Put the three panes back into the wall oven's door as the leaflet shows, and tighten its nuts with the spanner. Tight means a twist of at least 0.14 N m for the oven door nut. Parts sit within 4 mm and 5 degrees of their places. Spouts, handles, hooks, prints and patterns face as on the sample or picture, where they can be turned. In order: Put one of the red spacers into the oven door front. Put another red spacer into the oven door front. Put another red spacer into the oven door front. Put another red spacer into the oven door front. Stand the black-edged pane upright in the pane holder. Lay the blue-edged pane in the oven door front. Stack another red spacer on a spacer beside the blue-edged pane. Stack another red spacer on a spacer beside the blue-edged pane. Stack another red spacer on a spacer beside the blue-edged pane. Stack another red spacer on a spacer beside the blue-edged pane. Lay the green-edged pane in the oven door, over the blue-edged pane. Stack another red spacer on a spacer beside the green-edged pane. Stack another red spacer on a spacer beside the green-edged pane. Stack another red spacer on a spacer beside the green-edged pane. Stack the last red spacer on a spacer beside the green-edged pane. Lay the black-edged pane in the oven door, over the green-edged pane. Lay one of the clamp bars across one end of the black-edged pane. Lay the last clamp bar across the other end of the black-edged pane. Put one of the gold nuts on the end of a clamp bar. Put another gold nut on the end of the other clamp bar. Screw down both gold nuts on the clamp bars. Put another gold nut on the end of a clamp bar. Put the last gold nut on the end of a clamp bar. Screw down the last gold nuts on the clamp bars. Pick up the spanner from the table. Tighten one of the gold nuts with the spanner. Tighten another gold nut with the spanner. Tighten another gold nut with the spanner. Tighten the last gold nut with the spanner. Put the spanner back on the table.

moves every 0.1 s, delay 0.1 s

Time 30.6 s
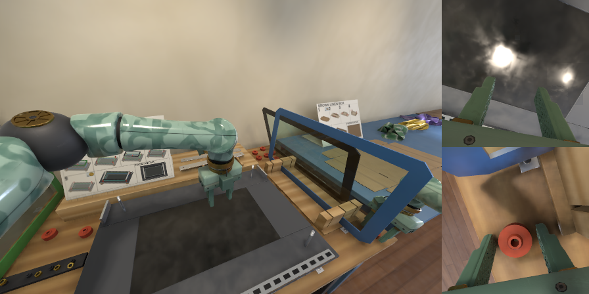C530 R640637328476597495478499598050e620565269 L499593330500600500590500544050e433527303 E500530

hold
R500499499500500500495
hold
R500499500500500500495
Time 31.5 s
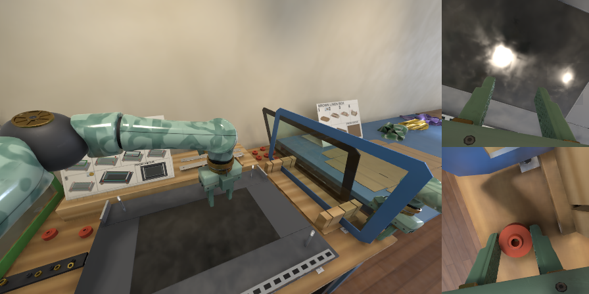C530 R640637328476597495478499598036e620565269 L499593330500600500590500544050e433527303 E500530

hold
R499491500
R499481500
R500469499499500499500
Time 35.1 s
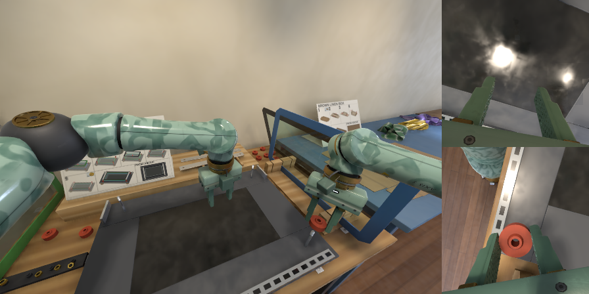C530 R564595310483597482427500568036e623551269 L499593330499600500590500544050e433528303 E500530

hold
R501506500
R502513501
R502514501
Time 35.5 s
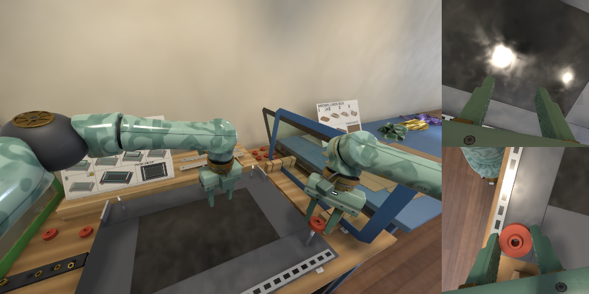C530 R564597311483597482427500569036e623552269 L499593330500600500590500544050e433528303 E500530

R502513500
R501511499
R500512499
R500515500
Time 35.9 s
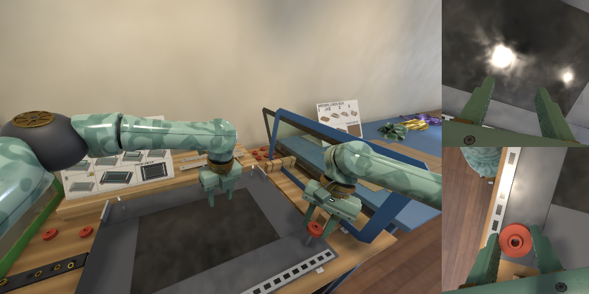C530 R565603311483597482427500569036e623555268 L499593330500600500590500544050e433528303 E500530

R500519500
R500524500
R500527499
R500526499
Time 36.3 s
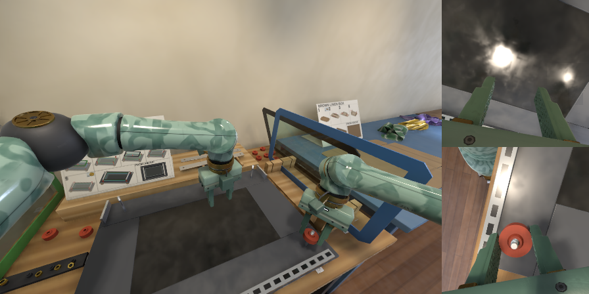C530 R565613311483597482427500569036e623559268 L499593330500600500590500544050e433528303 E500530

R500523499
R500516500
R500510500500500500514
R500505499
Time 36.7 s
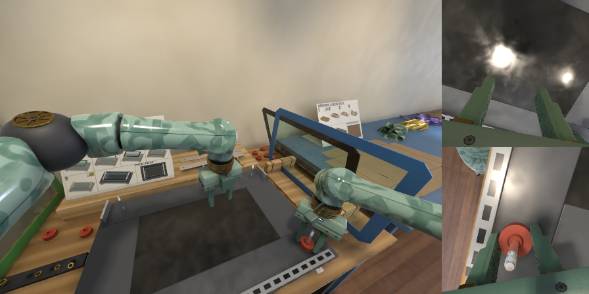C530 R565622311483597482427500568036e622564267 L499593330500600500590500544050e433528303 E500530

hold
hold
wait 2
R501494498
R501484498
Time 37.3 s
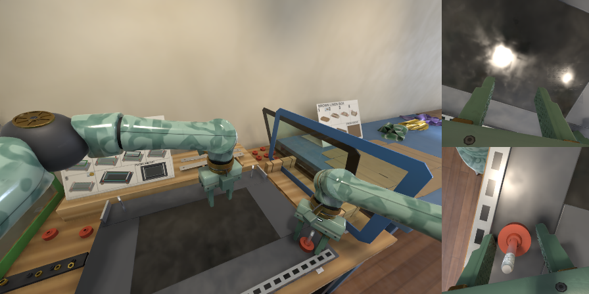C530 R565622311483597481427501568050e622564267 L499593330500600500590500544050e433528303 E500530

R500470499
R500461502
R501460511501502499500
R502467522502505498500
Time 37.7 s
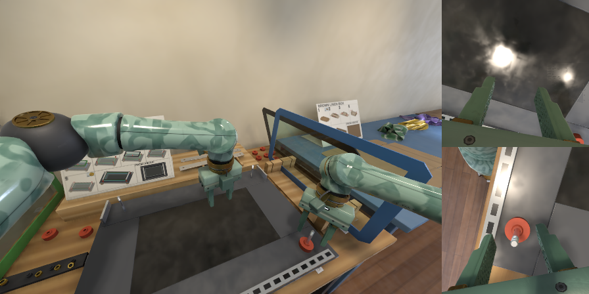C530 R565608312483597482427500569050e623559268 L499593330500600500590500544050e433528303 E500530

R504488535503507497500
R506508544504509496500
R507517549504510495500
R507519549504510494500
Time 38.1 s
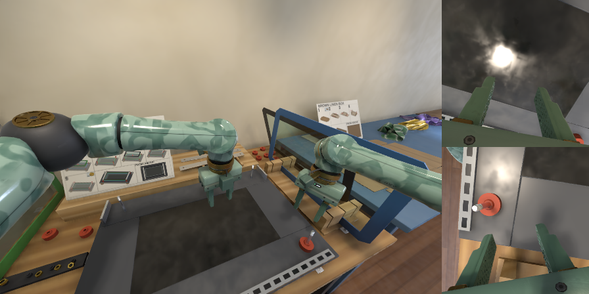C530 R567605328486598488436500577050e618556275 L499593330499600500590500544050e433528303 E500530

R507520549505510494500
R507520548505510494500
R508520549505511494500
R507520548505510494500
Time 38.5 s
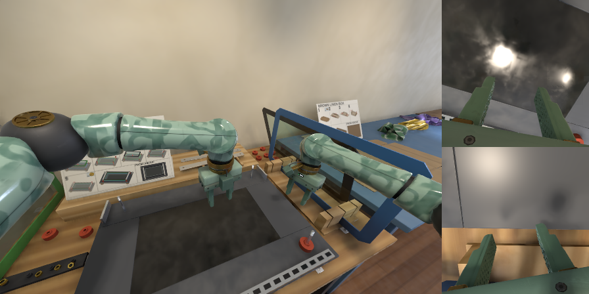C530 R571613350493600495449501586050e606560286 L499593330499600500590500544050e433528303 E500530

R506524540504508495500
R505527530504506496500
R503523517503504497500
R501518506
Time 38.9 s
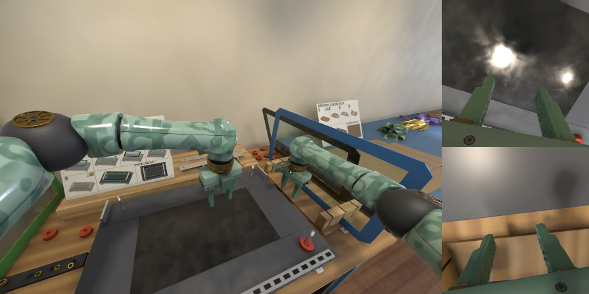C530 R574624366499600499459501591050e589563295 L499593330500600500590500544050e433528303 E500530

R501511501
hold
hold
hold
R500492500
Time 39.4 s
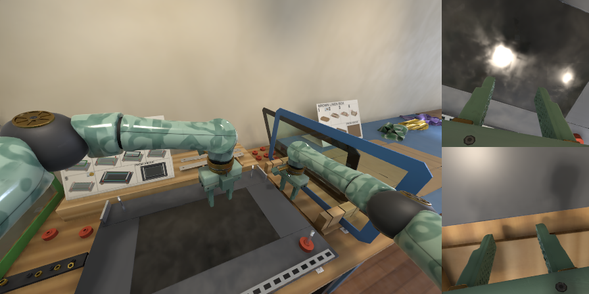C530 R574628367500600500460500592050e586565296 L499593330500600500590500544050e433528303 E500530

R500483500
R500472500
R500464499e509481501
R500457499
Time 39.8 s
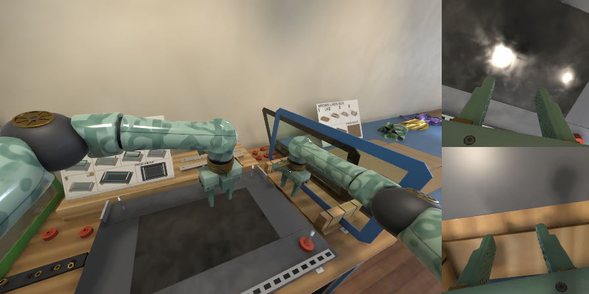C530 R574621367500600500460500592050e588562296 L499593330500600500590500544050e433528303 E500530

R500454499
R500456500
R499462499
R499472499
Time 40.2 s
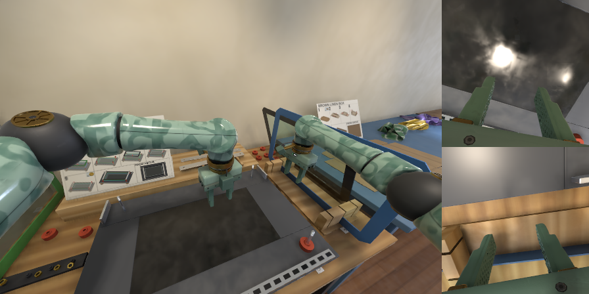C530 R574601367500600500460500592050e591552296 L499593330500600500590500544050e433527303 E500530

R500482500
R500491500
hold
hold
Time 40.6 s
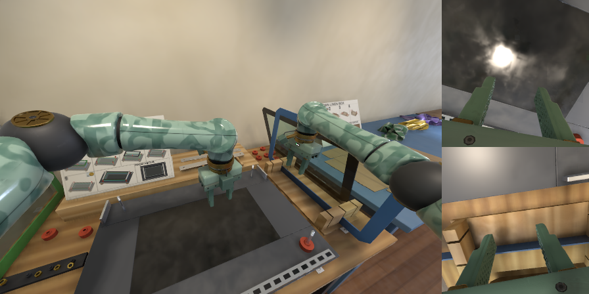C530 R574592367500600500460500592050e590548297 L499593330500600500590500544050e433527303 E500530

hold
R497495493 L492500500501499500500
R494490486 L483500500501497501500
R489484478 L472501501501495501500
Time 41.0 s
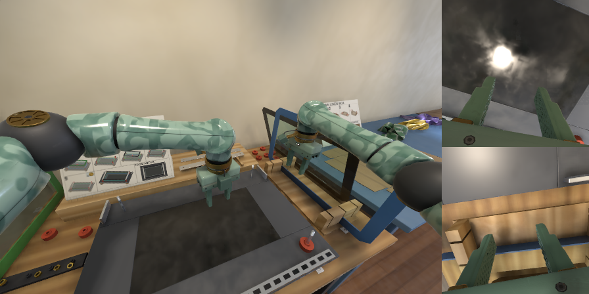C530 R573591365500600500460500592050e591548296 L496593330499600501589500545050e431527303 E500530

R485479471 L463502502502494501500
R484478468 L455502502503493502500
R485479470 L452502502503492502500
R488484476 L451502503502492502500
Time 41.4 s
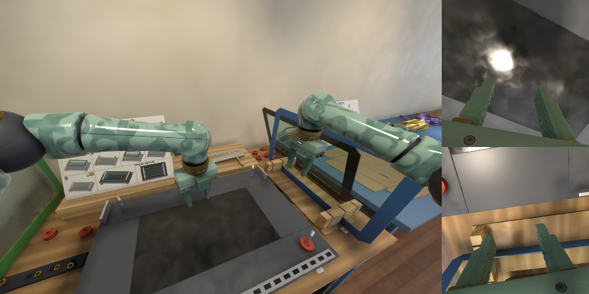C530 R567583353500600501460499592050e600544291 L479594332497600505584500554050e418526300 E500530

R493490484 L450502503502492502500
R497495492 L450503503503492503500
L450503503503491503500
R499499499 L451502503502491502500
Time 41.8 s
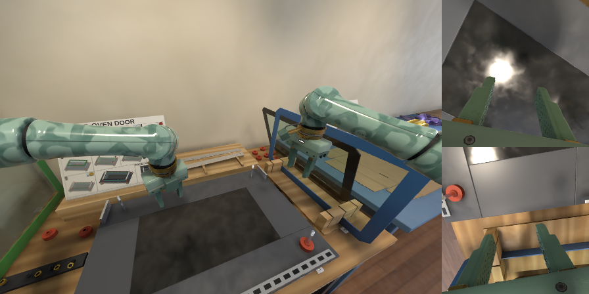C530 R564579347500600500460500592050e604541289 L457596333493599508577500564050e402526293 E500530

L450502503502492503500
L449503502502492503500
L450503502502492503500
L451502503502492503500
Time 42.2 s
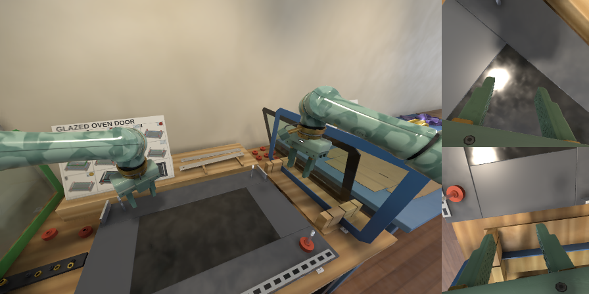C530 R564579347500600500460500592050e603541289 L434597335489599510568500574050e388528285 E500530

L451502503503492503500
L450502503503491503500
L450502503502491503500
L455502502502493503500
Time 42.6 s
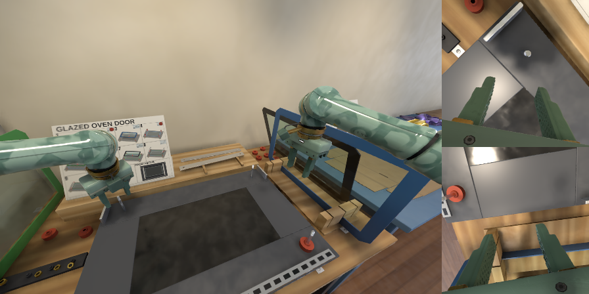C530 R564579347500600500460500592050e603541289 L412598337483598512557500582050e378531275 E500530

L461502502502494503500
L471501501501495502500
L481500501501497502500
L491500501
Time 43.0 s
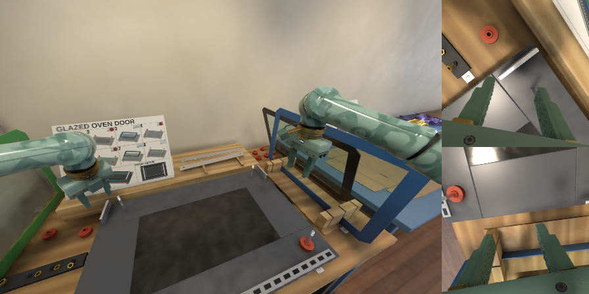C530 R564579347500600500460500592050e604541289 L396599337479597512550500586050e373534269 E500530

L498500500500499500500
hold
L501499499
hold
hold
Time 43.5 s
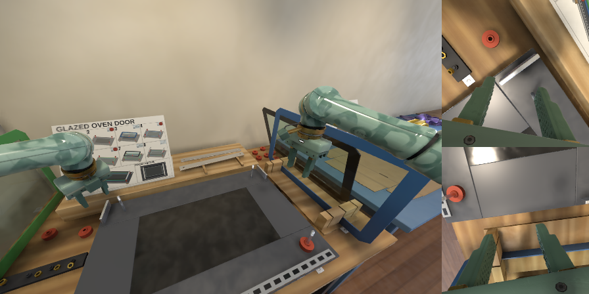C530 R564579347500600500460500592050e603541289 L395599338479597512549500587050e372534268 E500530

hold
L501499499
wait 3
B501499501
B503498504
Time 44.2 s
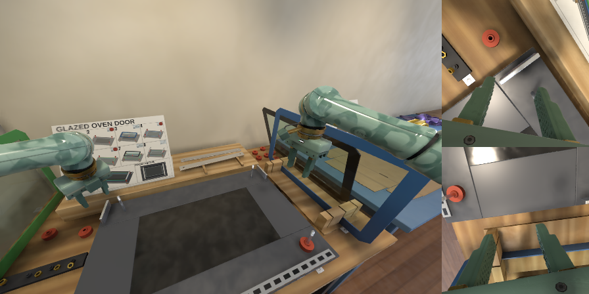C530 R564579347500600500460500592050e603540289 L395599337479597512549500587050e372534268 E500530

B506496509
B509493514
B512491518
B515490522
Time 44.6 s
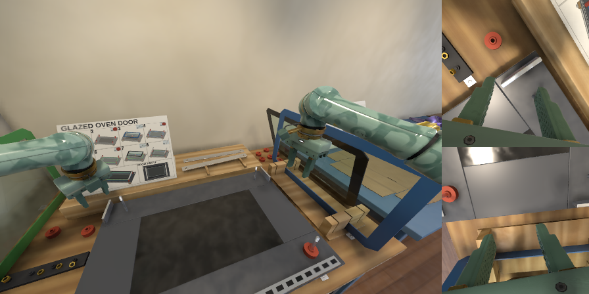C530 R564579347500600500460500592050e604541288 L395599338479597512549500587050e372534269 E500530

B517488525
B520487529
B521486531
B522485532
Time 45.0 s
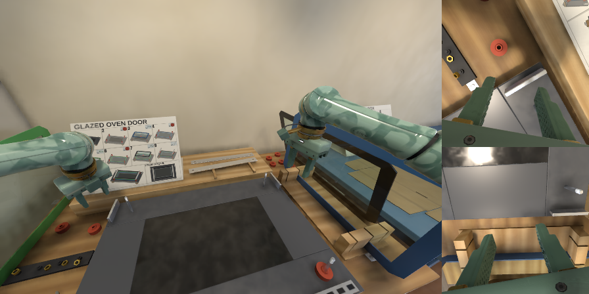C530 R564579347500600500460500592050e604541287 L395599337479597512549500587050e372534269 E500530

B522484533
B522485532
B522485532
B521486531
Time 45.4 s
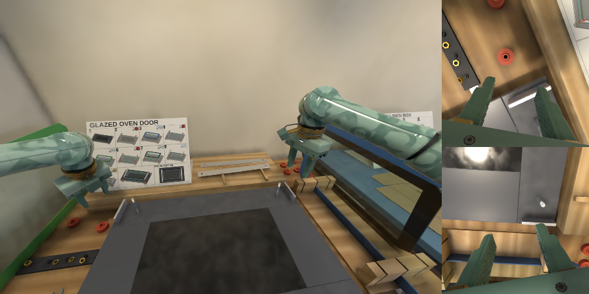C530 R564579347500600500460500592050e603541287 L395599337479597512549500587050e372534269 E500530

B520487529
B518488526
B515489523
B513491519
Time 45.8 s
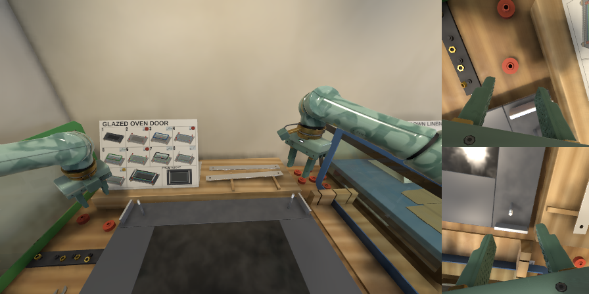C530 R564579347500600500460500592050e604540287 L395599337479597512549500587050e372534268 E500530

B510493515
B507495510
B504497506
hold
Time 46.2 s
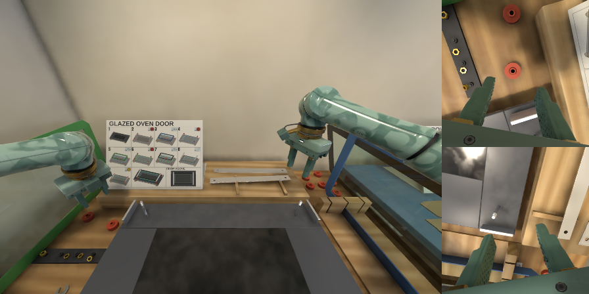C530 R564579347500600500460500592050e603540289 L395599337479597512549500587050e372534268 E500530

hold
hold
hold
R506504504501498499500 L500508500
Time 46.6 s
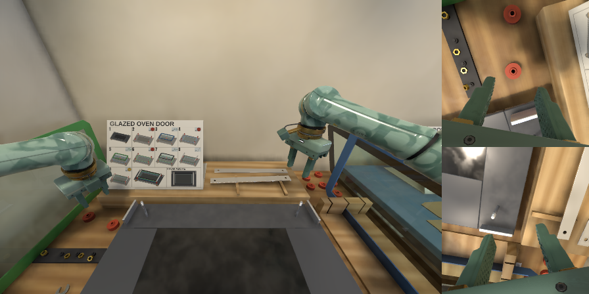C530 R564579347500600500460500592050e603540289 L395599337479597512549500587050e372534268 E500530

R512509508502496497500 L500518500
R518515514503493495500 L500531501
R525519519505490493500 L499541501
R530523523506489492500 L499544500
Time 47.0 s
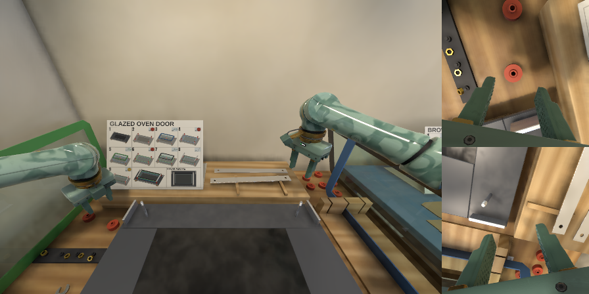C530 R570584352506600504452499588050e603544289 L395610338479597512549500587050e373537270 E500530

R534525525506488491500 L500542500
R534526526507487491500 L501531500
R534527527508487492500 L500520500
R534526526508487492500 L500509499
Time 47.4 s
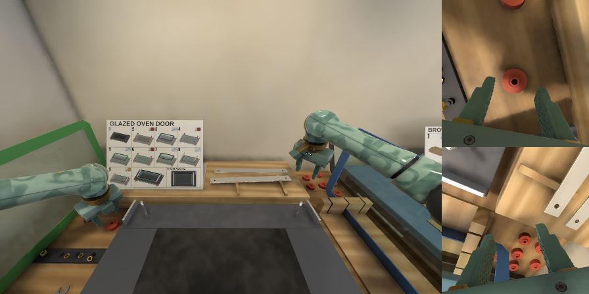C530 R585595363517598515437499577050e603553289 L395626338478597512549501587050e374544273 E500530

R534526526509487492500
R533525527509488492500
R534525528509488493500
R534526528510487493500
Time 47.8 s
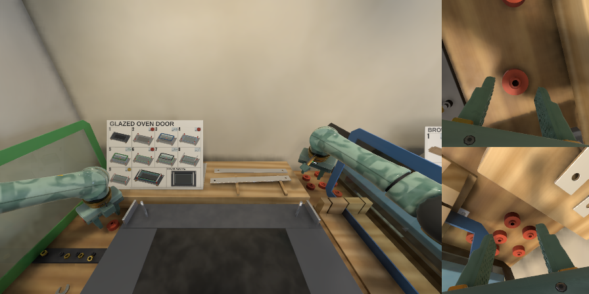C530 R600607375524593529423499564050e602561288 L395628338478597512549500587050e375545273 E500530

R531526526510487493500
R525528521508489494500
R518528515506493496500
R509523509504496498500 L500500500
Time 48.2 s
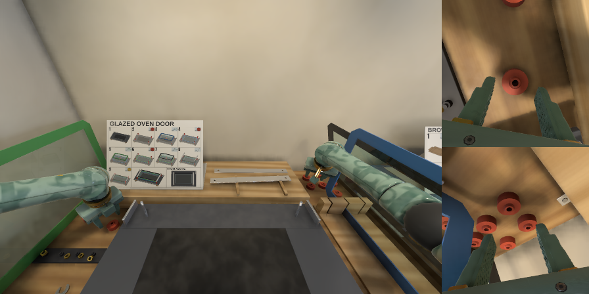C530 R612620385525587543413501550050e600566289 L395628338478597512549500587050e374545273 E500530

R504516504
R501507501
hold
R500500499
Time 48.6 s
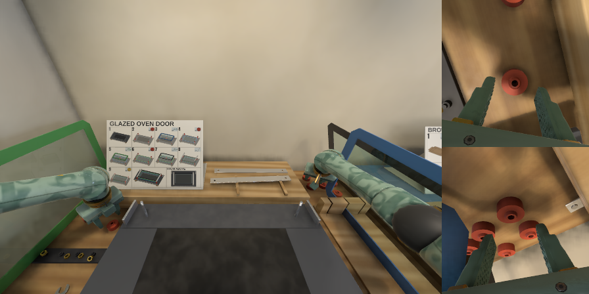C530 R614626387525585546412500548050e596569290 L395628338478597512549500587050e375545273 E500530

hold
R500500500 L500500499
R501506501 L499506500
R502512501 L498512500
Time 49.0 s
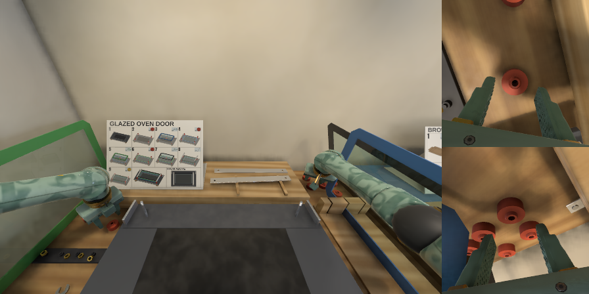C530 R614626387525585546412500548050e596569290 L395628338478597512549500587050e375546273 E500530

R502516501 L499516500
R502517501 L499516500
R500515501 L499514500
R500512500 L500512500e503502504
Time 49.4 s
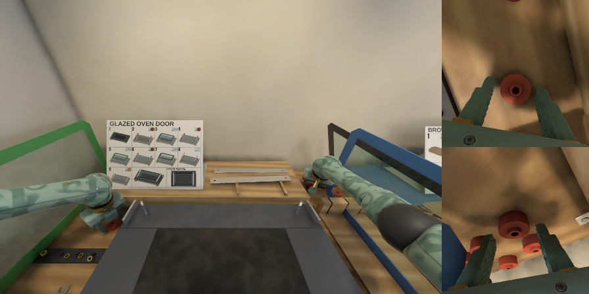C530 R615634387525585546412500548050e591571292 L394635338478597512549500587050e376548275 E500530

R501506499 L500507499
hold
R500499499
R500499500500500500495 L500499500500500500495
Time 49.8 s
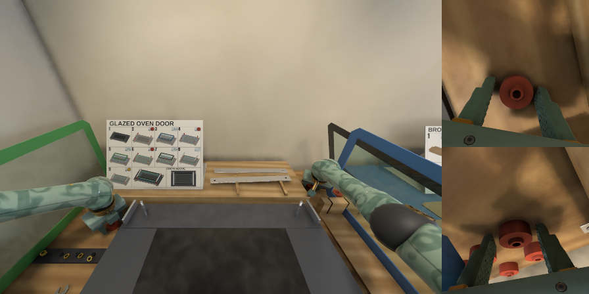C530 R615636387525585546412500548050e588571293 L394638338478597512549500587050e376549276 E500530

R500500500
R500499500500500500495 L500499500500500500495
R500499499 L500499499
R500499499501500500495 L500499499500500500495
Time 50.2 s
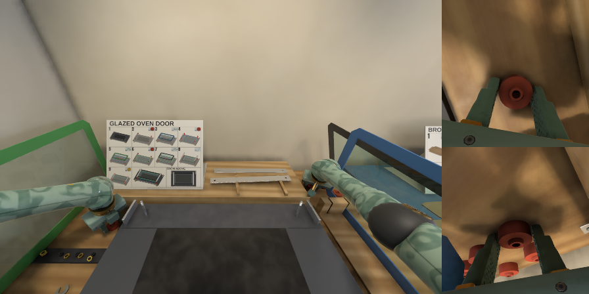C530 R615636387525585546412500548040e588571293 L394638338478597512549500587040e377549276 E500530

hold
R500500500500500500495 L500500500500500500495
R499500500
hold
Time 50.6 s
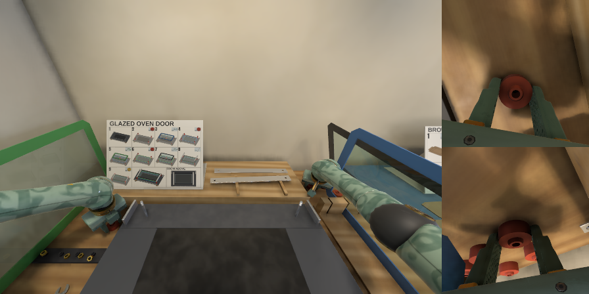C530 R615636387525585546412500548037e588572293 L394638338478597512549500587036e377549276 E500530

hold
hold
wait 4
R501492499 L500493500
R500483499 L500484500500501500500
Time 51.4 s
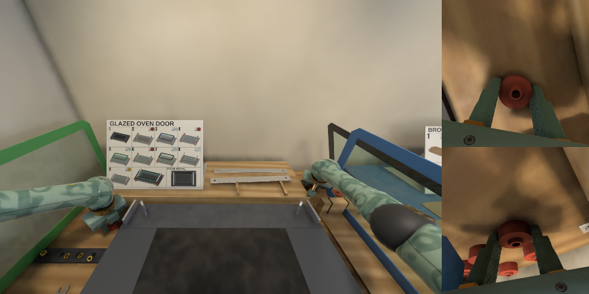C530 R615636387525585546412500548037e588571293 L394637338478597512550501587036e377549276 E500530

R497473498500501500500 L503472500500502500500
R493466494500503500500e524487490 L508465499500504500500
R484470483500508500500e528490486 L519464500500509501500
R474477471500512501500 L531466502500514501500
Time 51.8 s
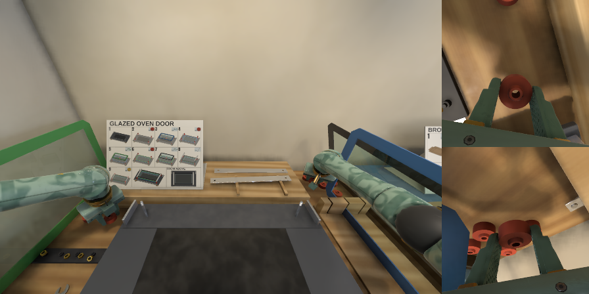C530 R613624385528585546414500551037e598569289 L397625339479597513554500584036e375545273 E500530

R469480467500515501500 L537467502500516500500
R468481467499516500500 L537467502500517499500
R468481468499516500500 L537467502500517500500
R467481467499516500500 L537467502500516500500
